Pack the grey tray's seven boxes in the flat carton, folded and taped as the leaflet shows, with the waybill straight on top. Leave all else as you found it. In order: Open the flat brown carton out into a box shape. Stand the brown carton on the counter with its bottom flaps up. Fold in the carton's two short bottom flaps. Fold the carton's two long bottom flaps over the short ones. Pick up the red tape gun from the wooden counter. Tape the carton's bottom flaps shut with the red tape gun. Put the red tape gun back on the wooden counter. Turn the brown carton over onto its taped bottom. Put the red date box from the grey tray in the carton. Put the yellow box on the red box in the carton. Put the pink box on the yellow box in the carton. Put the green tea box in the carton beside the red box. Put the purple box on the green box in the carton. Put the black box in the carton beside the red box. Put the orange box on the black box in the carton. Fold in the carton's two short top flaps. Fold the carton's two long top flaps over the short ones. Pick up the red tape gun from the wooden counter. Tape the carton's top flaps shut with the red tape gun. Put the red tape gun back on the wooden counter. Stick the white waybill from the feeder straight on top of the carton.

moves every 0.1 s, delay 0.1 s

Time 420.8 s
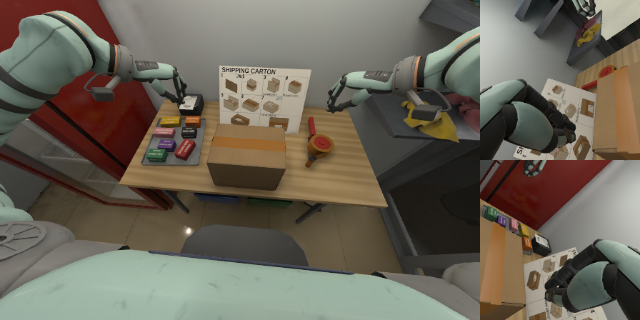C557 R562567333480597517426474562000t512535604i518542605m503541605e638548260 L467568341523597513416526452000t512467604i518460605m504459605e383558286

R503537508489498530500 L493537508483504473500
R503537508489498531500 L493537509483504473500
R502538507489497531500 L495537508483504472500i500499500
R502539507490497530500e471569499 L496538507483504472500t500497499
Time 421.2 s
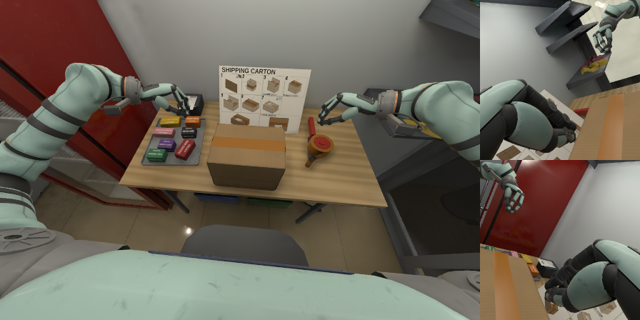C557 R562582335441580501439454565000t512535604i518542605m503541605e636571257 L466582344558581488427545449000t512466604i518460605m504459605e386579281

R501542507491497530500e458574501 L497542507484505473500e537552496
R498546506493496529500e447569503 L499545507487505474500e549553499
R494549505498496524500e442558507 L503548505493505477500e555547502
R491550504503497517500e441543511 L507550503499504482500e556535506
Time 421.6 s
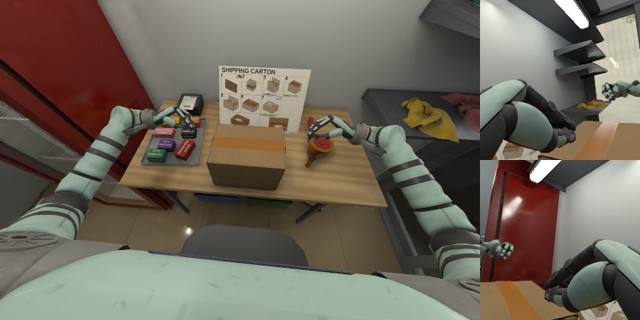C557 R562600338411544488461440570000t512535604i518542605m503541605e618601257 L465600347584544468446560441000t512467604i518460605m504459605e402603278

R487549502510498509500e445530514 L511549500508503489500e553524509
R484546500516498502500e451519517 L515547497515502495500e547514511
R484541500515499498500e462510517 L516541497515501499500e536506513
R485534500511500498500e472503516 L514534497511500500500e527500513
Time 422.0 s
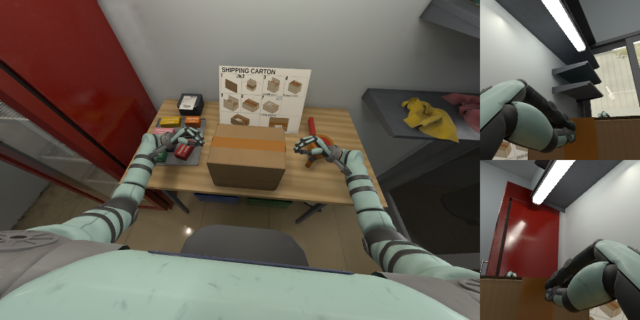C557 R557622340405529490470425559000t512535604i518542605m503541605e594616262 L470621347590529467457575450000t512467604i518460605m504459605e425614281

R486527500506500498500e479500513 L513526498506500501500e520497512
R487520500e486499511 L512520498503501501500t500497498e514497510
R490511500 L510511498e508498506
R493500500 L507501499e504500500
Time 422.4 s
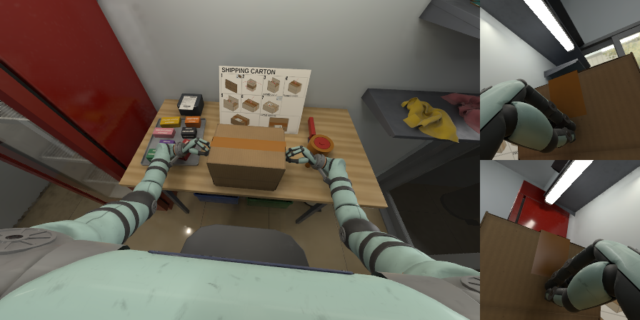C557 R551634340405531493470419551000t512535604i518542605m503541605e584617268 L476634347590532471458580458000t512467604i518460605m504459605e435614286

R495491499 L505492498e502503495
R495484499498499500500 L505485498498500501500e501505492
R496478500487499501500 L504478500486500502500t501496499i501495501
R496476501473500502500i501502501 L504476500473500503500
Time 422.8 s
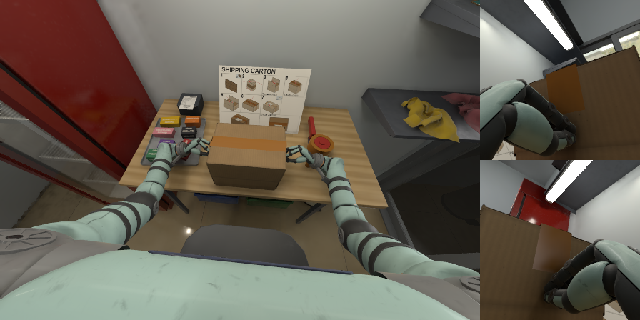C557 R549633340406532492469420552000t511532604i517538604m504539604e584618266 L478633347590532470457580458000t511469604i517464603m504461604e435615284

R496479502463500504500t501504498 L503479500464500503500
R497484502458500505500i501503501 L503485501458499503500
R497490502456500505500 L504492501456499503500
R497496501456500504500 L504497501455499503500t501496499i502494502
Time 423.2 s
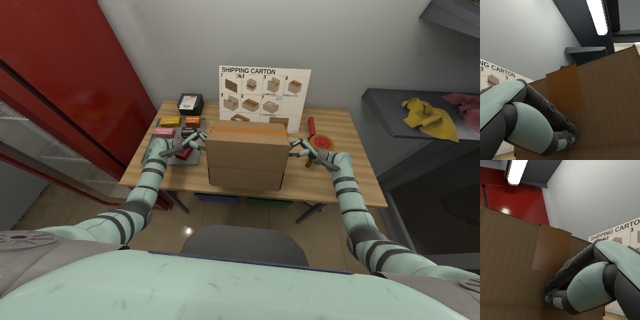C557 R549624341405520478471455584000t511532604i518538603m504539604e590619261 L478624348588518457454546424000t511469604i518464603m504461603e430617279

R497502501456500504500i501504502 L503502500455500504500
R496506501455501504500 L503506499456500504500
R496507501455501504500 L503508499456499504500i502493502
R496507500456500504500t501504499 L503507499455499504500t500496499i502493502
